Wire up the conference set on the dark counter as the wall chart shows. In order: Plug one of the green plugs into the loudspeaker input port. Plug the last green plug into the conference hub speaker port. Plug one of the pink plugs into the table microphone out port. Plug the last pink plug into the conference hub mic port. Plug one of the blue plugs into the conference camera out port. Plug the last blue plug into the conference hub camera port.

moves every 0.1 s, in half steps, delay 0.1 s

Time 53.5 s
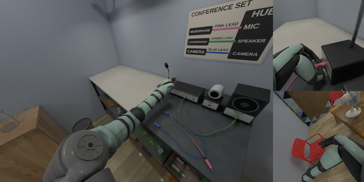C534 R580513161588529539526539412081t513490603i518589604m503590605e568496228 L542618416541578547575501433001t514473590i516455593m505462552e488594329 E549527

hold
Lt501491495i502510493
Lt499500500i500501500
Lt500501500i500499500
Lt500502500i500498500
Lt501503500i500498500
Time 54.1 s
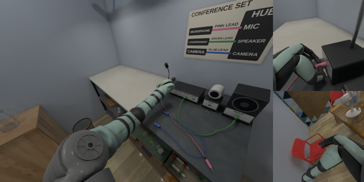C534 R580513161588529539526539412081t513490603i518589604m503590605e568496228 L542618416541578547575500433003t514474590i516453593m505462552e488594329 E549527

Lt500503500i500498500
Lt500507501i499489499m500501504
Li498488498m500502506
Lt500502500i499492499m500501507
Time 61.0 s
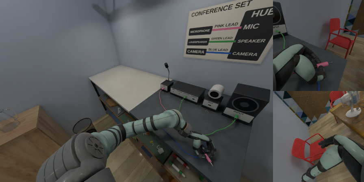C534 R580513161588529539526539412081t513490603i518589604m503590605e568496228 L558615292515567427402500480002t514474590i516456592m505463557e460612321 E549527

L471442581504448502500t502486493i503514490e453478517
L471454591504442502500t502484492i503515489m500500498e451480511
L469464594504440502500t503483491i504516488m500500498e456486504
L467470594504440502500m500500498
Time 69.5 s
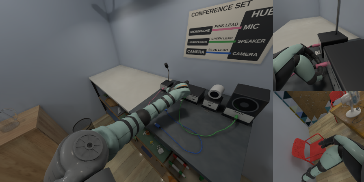C534 R580513161588529539526539412081t513490603i518589604m503590605e568496228 L557618399539578549578500438002t513473591i516456593m505462552e494595325 E549527

Lt503482490i504517486
Lt501492496i501508495
Lt500501500i500500501
Li499499500
Lt500502500i498498500
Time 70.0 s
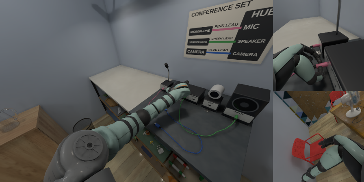C534 R580513161588529539526539412081t513490603i518589604m503590605e568496228 L557618399539578549578500438003t513474591i517455594m505462552e494595326 E549527

Lt500503499i499498499
Lt500505499i499495499
Lt500508500i498486498m500501504
Lt501505500i498488498m500502506
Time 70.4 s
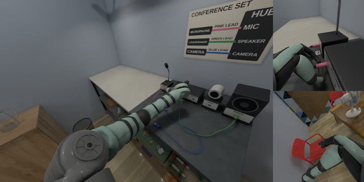C534 R580513161588529539526539412081t513490603i518589604m503590605e568496228 L557618399539578549578500438012t512479590i515448593m505462553e494595326 E549527

Lt501501501i499493499m500500506
Lt501497500i500499499m500500505
L491482487502504500500i500501500m500500504
L477462477502510498500m500501503
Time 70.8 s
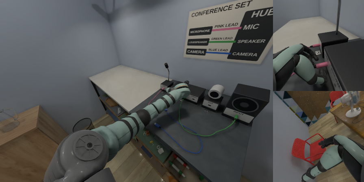C534 R580513161588529539526539412081t513490603i518589604m503590605e568496228 L556616398540578549577500437015t513480591i514442591m505463560e493596325 E549527

L464446466502516498500
L456436456504524496500m500500501
L449434447506534494500e418530501
L443438443506540494500e404522503
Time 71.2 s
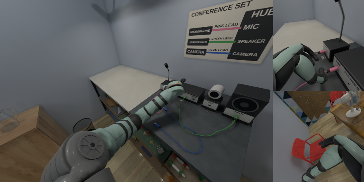C534 R580513161588529539526539412081t513490603i518589604m503590605e568496228 L547604389551574543564500424013t514479590i514442592m505464562e478604326 E549527

L441444441504546492500e392514500
L439450439505552490500e380506497
L437456436505556490500e372496491
L440462435505556490500e373488483
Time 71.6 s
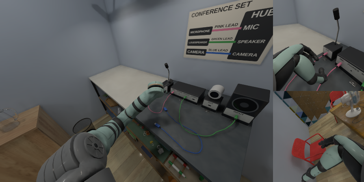C534 R580513161588529539526539412081t513490603i518589604m503590605e568497228 L533593376569569523531500405013t514479590i514442592m505463562e452606326 E549527

L441464437503556488500e379484473
L441468437501556488500e392486464
L447472441501552488500e412488459
L455476449499546490500e432490462
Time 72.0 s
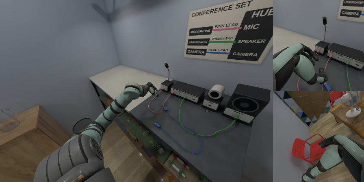C534 R581513161588529539526539412081t513490603i518589604m503590605e568497228 L521586363578562494492500400013t514479590i514442592m505463562e428603319 E549527

L466480462498540492500
L475484473498532492500
L487490485498518494500
L496494494
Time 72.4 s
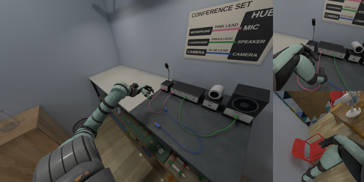C534 R581513161588529539526539412081t513490603i518589604m503590605e569497229 L515584357578558475470501405013t514479590i514442592m505463562e421602315 E549527

L498496496500502500500
hold
hold
hold
B500503500
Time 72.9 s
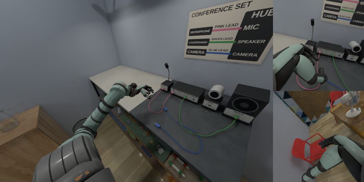C534 R581513161588529539526539412081t513490603i518589604m503590605e568497229 L515583357578558475469501405013t514479590i514442592m505463562e420601315 E549527

B500510500
B500518500
B501525500
B501533499
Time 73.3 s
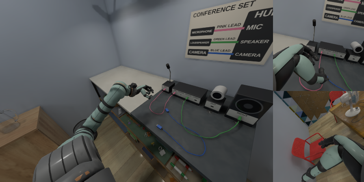C534 R581513161587529539526539412081t513490603i518589604m503590605e568497230 L514583357578558475469501405013t514479590i514442592m505463562e420602316 E549527

B500540499
B500546500
B501552500
B501557500
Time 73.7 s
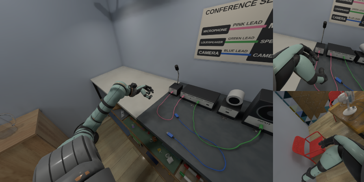C534 R581513161588529539526539412081t513490603i518589604m503590605e568497229 L514583357578558475469501405013t514479590i514442592m505463562e420602316 E549527

B500561500
B500565500
B501567500
B501568500
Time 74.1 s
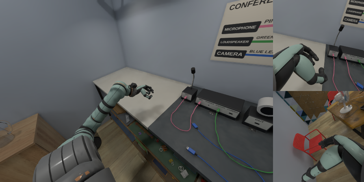C534 R581513161588529539526539412081t513490603i518589604m503590605e568497229 L515583357578558475469501405013t514479590i514442592m505463562e420602315 E549527

B500569500
B500569500
B501568500
B501565500
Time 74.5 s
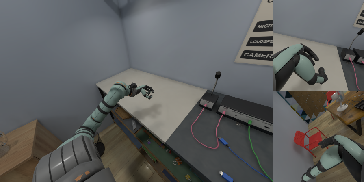C534 R581513161588529539526539412081t513490603i518589604m503590605e569497228 L515584357578557475469500405013t514479590i514442592m505463562e421601315 E549527

B500562500
B500558500
B501553500
B501548500
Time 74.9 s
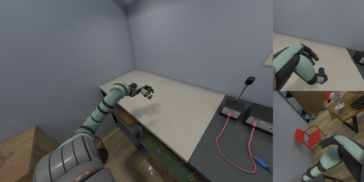C534 R581513161588529539526539412081t513490603i518589604m503590605e569497228 L515584356578557475469500405013t514479590i514442592m505463562e421601315 E549527

B500542500
B500535499
B500527499
B500520500
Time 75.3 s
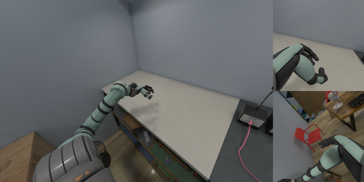C534 R581512161588529539526539412081t513490603i518589604m503590605e570496227 L515584356578557475469500405013t514479590i514442592m505463562e421601314 E549527

B500512500
hold
hold
hold
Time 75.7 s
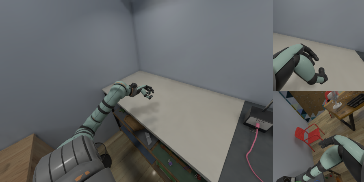C534 R581513161588529539526539412081t513490603i518589604m503590605e569497228 L515583356578558475469501405013t514479590i514442592m505463562e421601315 E549527

E492500
E473501
E444503
E413505
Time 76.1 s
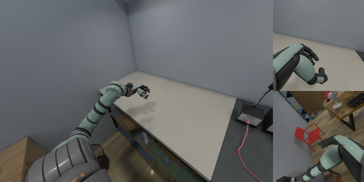C535 R587512169583529548535539415081t513490603i518589604m503590605e568496235 L501583357580558483479500402013t514479590i514442592m505463562e412601306 E543527

E385507
E364509
E350510
E346510
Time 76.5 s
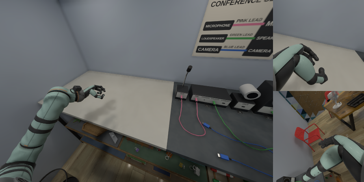C541 R605510222546529584575539446081t513490603i518589604m503590605e554494268 L433581337577558527533501406013t514479590i514442592m505463562e384599247 E511529

E351509
E366508
E388507
E418505
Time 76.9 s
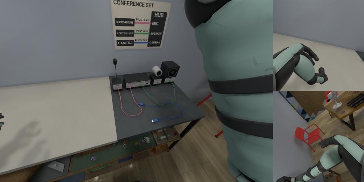C542 R590509281490529595592539498081t513490603i518589604m503590605e522493290 L383580278548558566581500441013t514479590i514442592m505463562e394598175 E476531

E451503
hold
hold
hold
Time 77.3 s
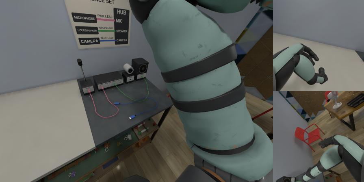C541 R580509294474529592591539513081t513490603i518589604m503590605e511493292 L377580257536558573589500455013t514479590i514442592m505463562e404598158 E466532

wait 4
Ri499500500m500496500
Ri498500500m500476497
Ri496500500m501455480
Ri496500500m501456466
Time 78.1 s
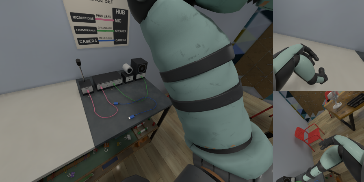C541 R580509295474529592591539513074t513490603i516589604m504563601e511493292 L377580257536558573590500455013t514479590i514442592m505463562e404598158 E466532

Rm501473463
Rm501491480
Rm501498493
Rm500499495
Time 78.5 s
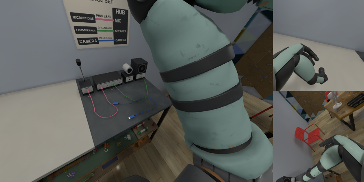C541 R580509295474529592591539513060t513489603i513588604m505537567e511493292 L377580257536558573590501455013t514479590i514442592m505463562e404598158 E466532

hold
R504498500500502498500m500500497
R506492504500504494500
R508486510500508488500e495524528
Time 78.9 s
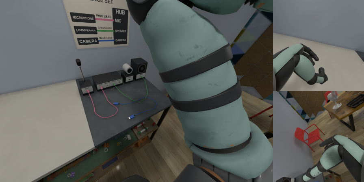C541 R580509295476529593592537512060t513489603i513588604m505537562e511494293 L377580257536558573590501455013t514479590i514442592m505463562e404598158 E466532

R509480516503510480500e497534542
R511474522503514472500e494546552
R509466528503518466500e496562562
R503460534503518458500e500578570
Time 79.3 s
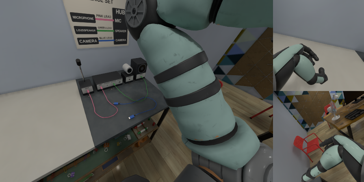C541 R582503300493532595599517502060t513489603i513588604m505537562e511504304 L377580257536558573590501455013t514479590i514442592m505463562e404598158 E466532

R495454540502516448500e507592576
R484450547502514440500e513604575
R472452557500512432500e520622571
R456456566499506426500e534632567
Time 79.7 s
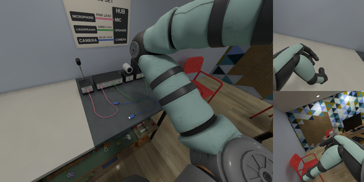C541 R579492310519530593595472490060t513489603i513588604m505537562e515526320 L377579257536558573590500455013t514479590i514442592m505463562e404597157 E466532

R439464576495500422500e550638558
R421484589489494418500e562648546
R404508601483488415500e575650531
R394538606477482415500e588646515
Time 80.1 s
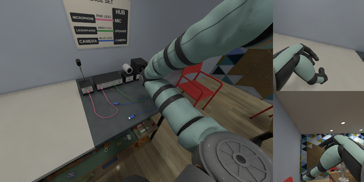C541 R562489331533524591561421499060t513489603i513588604m505537562e528558330 L377580257536558573590501455013t514479590i514442592m505463562e404598158 E466532

R392572608469474417500e598638499
R394606604463468421500e605626484
R388634598460458433500e611612470
R371660593459434459500e615592460
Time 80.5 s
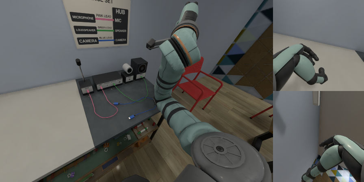C541 R537512355528531591504405531060t513489603i513588604m505537562e552585327 L377580257536558573590501455013t514479590i514442592m505463562e404598157 E466532

R355684577448412496500e616570456
R360698545431410532500e608548456
R388696508414424553500e600530457
R423680479404444557500e589518459
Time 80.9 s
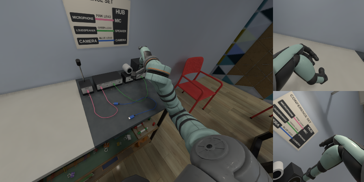C541 R506556366467568566487428568060t513489603i513588604m505537562e575597317 L377580257536558573590501455013t514479590i514442592m505463562e404598157 E466532

R453654462402464555500e577508463
R475622457408480547500e565502468
R491592460423492537500e551498476
R499562468439498528500e539496481
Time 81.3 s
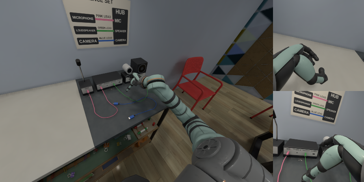C541 R498585356432573508491481598060t513489603i513588604m505537562e589598309 L377580257536558573590501455013t514479590i514442592m505463562e404598157 E466532

R501538478457500519500e522496489
R500518488480502509500e510496494
R500504496494500502500e502498500
hold
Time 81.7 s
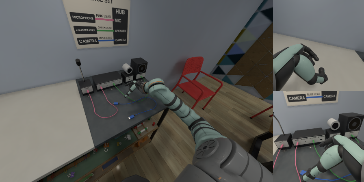C541 R497591353426567495493500600060t513489603i513588604m505537562e592598307 L377580257536558573590501455013t514479590i514442592m505463562e404598158 E466532

R502496498
hold
R502504498t500504501i500496501
R498520498t500510501i500490501
R496534498t500512501i500488501
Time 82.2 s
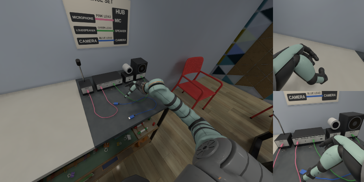C541 R497593353426567494493500600053t513494604i513582606m505537562e592599306 L377580257536558573590501455013t514479590i514442592m505463562e404598158 E466532

R496540498t500513500i500491499
R494540498t500512500i500492499
R492542496t500512500i500490500
R488540496t500504500i500495500
